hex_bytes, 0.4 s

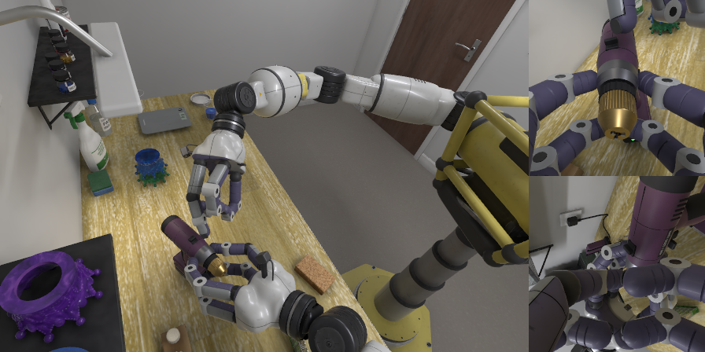R -84 566 361, -13 51 -85, 25 85 47, 0, tips 0 0 234, 29 18 173, -29 18 173, -29 -18 173. L -78 656 310, -77 36 52, 62 26 74, 41, tips 29 34 235, 29 -33 234, -29 -12 228, -29 13 228. Camera 814, 7 72 69, 100 -10 0

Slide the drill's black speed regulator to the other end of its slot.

877830918800800800FFF8008008008008008008008008008008008007FF7FE7FF800800800DED8008188078007E68138007F280880081C80E
